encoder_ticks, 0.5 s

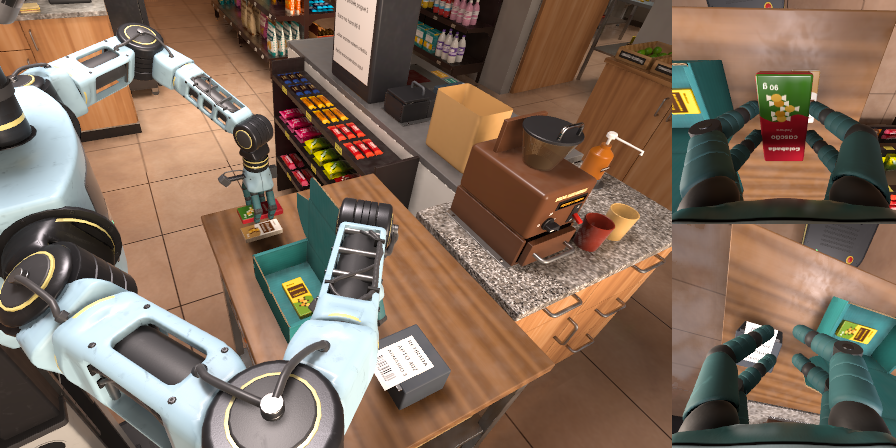R joints 117 70 -121 120 95 -81 -56, 408 -287 221, 0 0 -100, -21 98 0, 18, tips 19 -17 131, 19 17 131, -19 17 131, -19 -17 131. L joints 98 42 -118 106 89 -67 -34, 447 169 123, 0 1 -100, 11 99 1, 47, tips 19 32 131, 19 -31 131, -19 -31 131, -19 32 131. Torso joints 820. Base. Camera 145 -584 792, 44 60 -66, 84 -54 6
3382,2850,670,3414,3128,1125,1416,18,19,-17,131,19,17,131,-19,17,131,-19,-17,131,3163,2526,705,3254,3062,1283,1666,47,19,32,131,19,-31,131,-19,-31,131,-19,32,131,820,0,0,2048

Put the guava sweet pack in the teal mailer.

3379,2851,668,3416,3125,1128,1417,18,19,-17,131,19,18,131,-19,18,131,-19,-18,131,3105,2198,787,3081,3100,1253,1830,32,19,25,129,19,-20,129,-19,-21,129,-19,21,129,822,0,0,2048
